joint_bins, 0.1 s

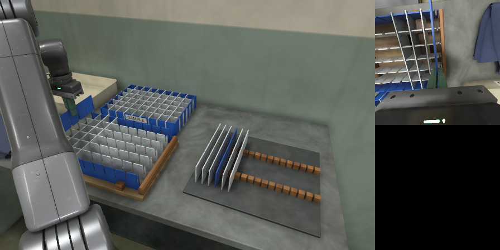R joints -49 52 59 0 69 49, 522 433 149, 0 -1 -100, 0 100 -1, 2. Torso joints 485. Base. Camera -76 -238 630, 78 29 -56, 35 -94 0

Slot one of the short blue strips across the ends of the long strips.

128 128 127 128 128 128 1 128 128 128 128
